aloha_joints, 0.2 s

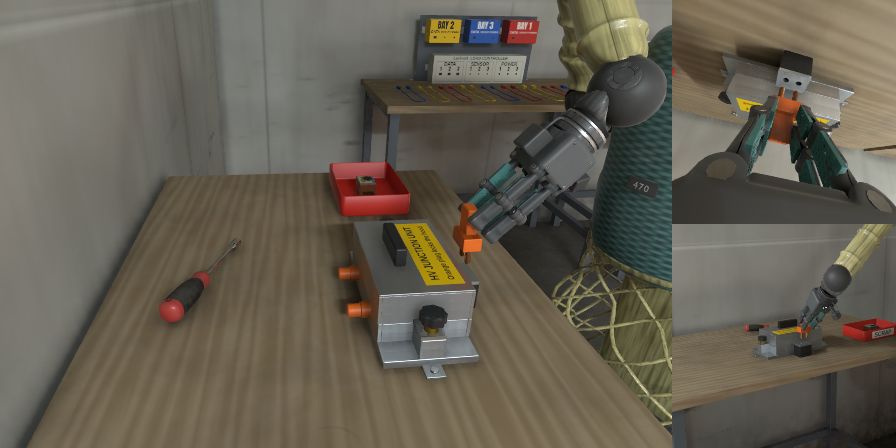R joints 147 1 48 118 -89 -58 125, 668 75 130, 65 -22 -73, 35 94 3, 27. Torso joints 493. Base. Camera 1116 522 409, -40 -80 -44, -90 43 2
[2.574, 0.022, 0.835, 2.064, -1.558, -1.009, 2.188, 0.24, 0.493, 0.000, 0.000, 0.000]

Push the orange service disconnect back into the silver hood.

[2.570, -0.003, 0.822, 2.074, -1.600, -1.002, 2.216, 0.15, 0.493, 0.000, 0.000, 0.000]
